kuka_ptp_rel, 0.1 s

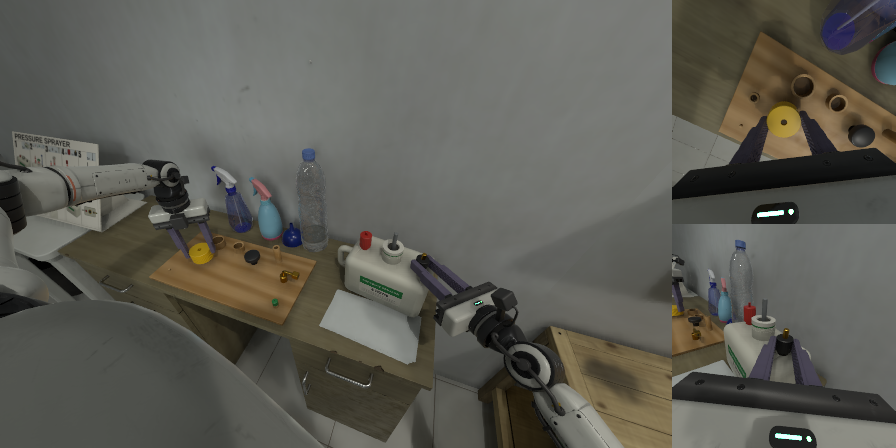R joints 33 18 -54 85 -108 16 -36, 571 107 147, 53 83 -17, 84 -54 0, 29. L joints 47 88 -71 65 -81 67 29, 324 685 52, 0 0 -100, 81 -59 0, 59. Torso joints 365. Base. Head 36 40. Camera 139 50 593, 62 44 -64, 58 -81 0

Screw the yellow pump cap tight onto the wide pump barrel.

R: GRIP(0.3)
L: PTP_REL {A1 0.24, A2 2.03, A3 0.69, A4 7.40, A5 -2.93, A6 -0.63, A7 8.81}
L: GRIP(48.8)
